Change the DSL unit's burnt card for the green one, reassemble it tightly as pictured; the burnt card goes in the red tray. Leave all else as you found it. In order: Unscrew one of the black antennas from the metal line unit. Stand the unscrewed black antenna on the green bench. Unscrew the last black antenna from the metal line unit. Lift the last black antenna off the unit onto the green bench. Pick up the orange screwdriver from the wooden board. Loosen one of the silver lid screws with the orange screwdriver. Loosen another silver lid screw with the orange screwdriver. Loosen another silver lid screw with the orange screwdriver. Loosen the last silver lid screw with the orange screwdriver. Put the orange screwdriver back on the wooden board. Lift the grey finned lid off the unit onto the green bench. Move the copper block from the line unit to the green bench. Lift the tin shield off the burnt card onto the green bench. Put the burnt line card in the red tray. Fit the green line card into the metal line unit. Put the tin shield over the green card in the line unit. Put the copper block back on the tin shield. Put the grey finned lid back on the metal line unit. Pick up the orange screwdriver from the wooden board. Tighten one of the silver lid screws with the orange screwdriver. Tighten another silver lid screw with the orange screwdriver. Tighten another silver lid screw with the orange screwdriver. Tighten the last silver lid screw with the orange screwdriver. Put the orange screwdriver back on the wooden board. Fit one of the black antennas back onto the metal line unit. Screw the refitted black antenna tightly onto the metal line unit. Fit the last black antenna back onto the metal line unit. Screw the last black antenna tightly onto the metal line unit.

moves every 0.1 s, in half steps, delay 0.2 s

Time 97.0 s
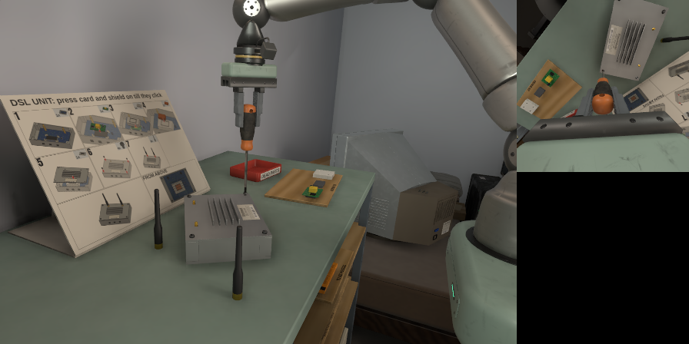C516 R497528439500600501413500451031e586453435

hold
hold
R500496500
R500486500500504500500
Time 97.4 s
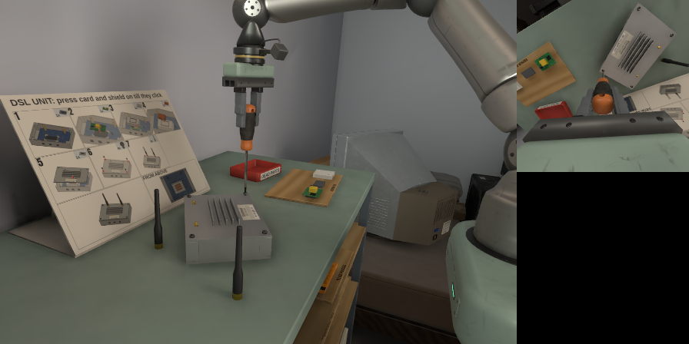C516 R497528439500600500432500427031e586456439

R499468493500520500500
R495460486500540500500
R491472476500570500500
R487488466500598500500
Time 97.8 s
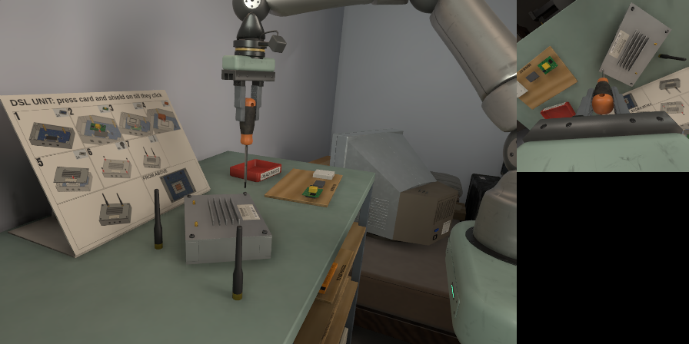C516 R496524438500600500424500435031e586454437

R485494460500610500500
R485496457500612500500e479476454
R485500457500612500500e480480458
R485500457500610500500e481482455
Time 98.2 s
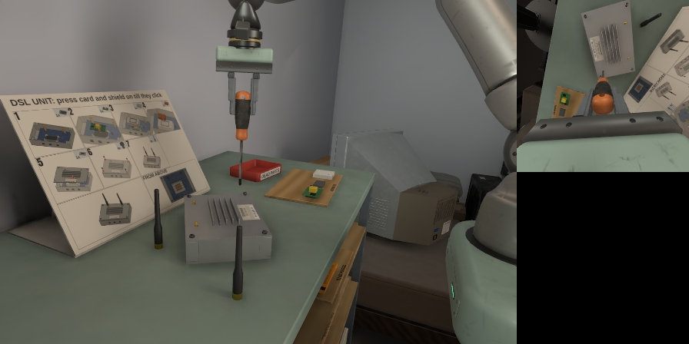C516 R493521431500600500400500503031e583448427

R483500455500610500500
R483500455500612500500
R482498457500612500500
R483498458500612500500
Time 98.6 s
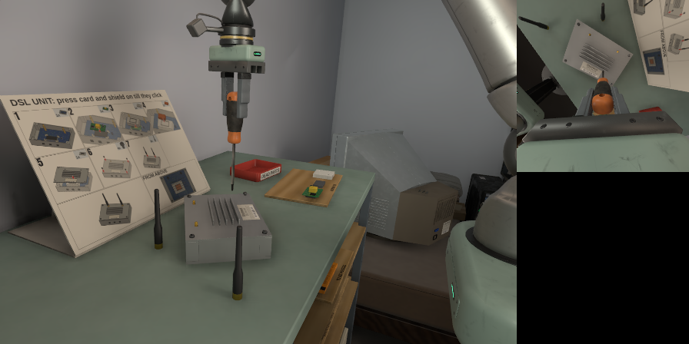C516 R490521421500600500436500577031e579444417

R485500457500612500500
R483500455500612500500e484496468
R482498457500612500500e483498472
R480500458499612501500e483496470
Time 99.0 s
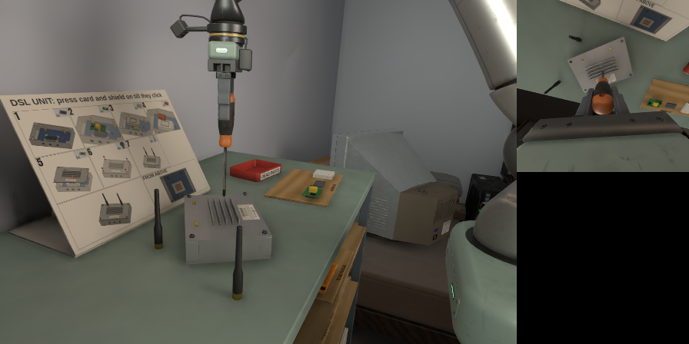C516 R486521411500600500517500599031e575441407

R482500457500612500500e483496467
R483500458500612500500e483500467
R482500457500612500500e484500468
R482498457501612501500e484500468
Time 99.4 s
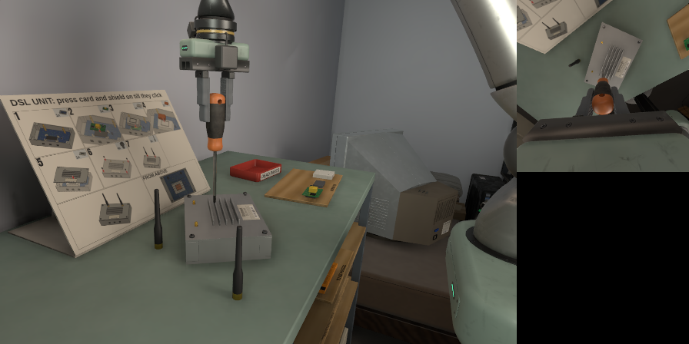C516 R483521402501600500585500552031e571441401

R483498458501612501500
R483500458499612501500
R485502460499612501500
R485504463500610500500
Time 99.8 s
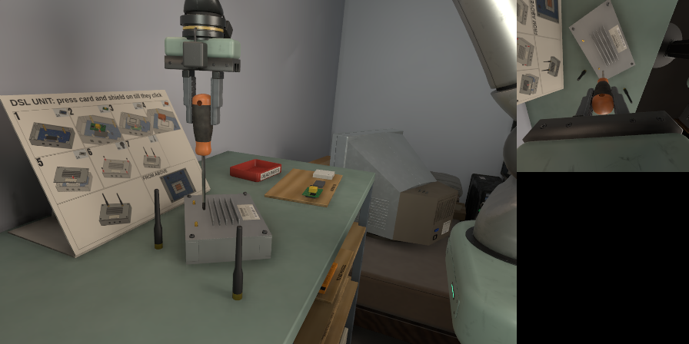C516 R479521394500600500598500480031e567441393

R488512470500604500500
R492524480500592500500
R496524490500558500500
R497518497500524500500
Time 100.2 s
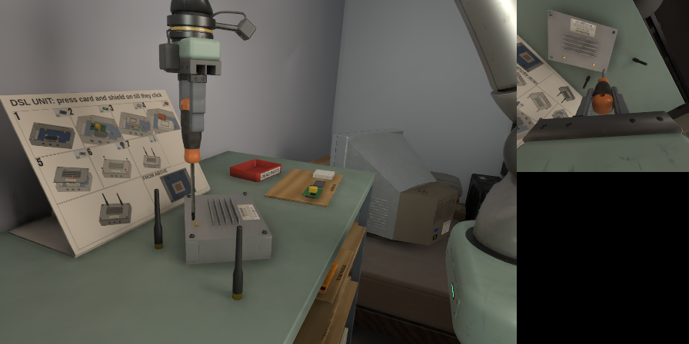C516 R476523385500600500544500410031e564441386

R500510500500508500500
hold
hold
hold
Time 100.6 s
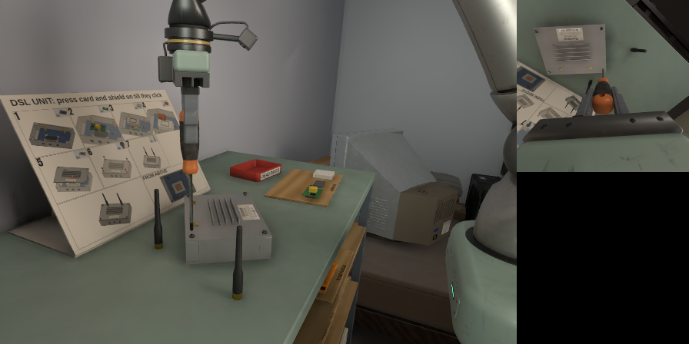C516 R475526384500600500525500403031e562442385

R500512500
R500524500500492500500
R500518500500452500500e495506518
R500506500500408500500
R500506500499388499500
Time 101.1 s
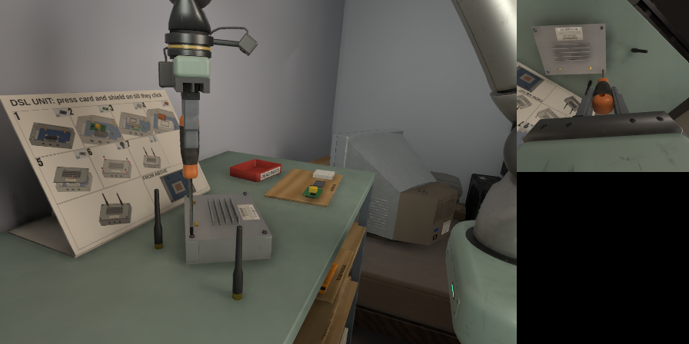C516 R475529384500600500528500404031e562443385

R500506500500384500500
R501506501500384500500
R501506501500384500500e497506530
R500506500501384499500
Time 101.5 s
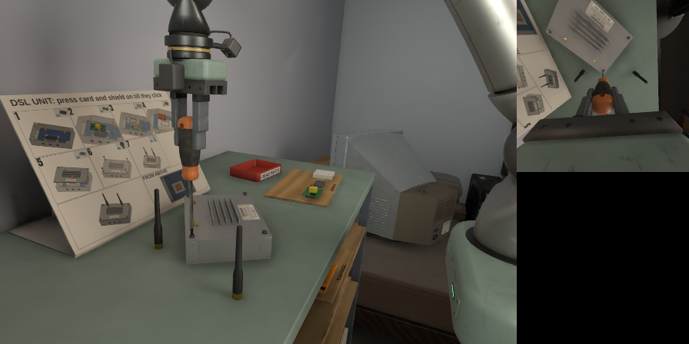C516 R476529384500600500587500451031e562443390

R501506501500384500500
R500506503500384500500
R500506503500384500500e497512532
R499506501501384501500
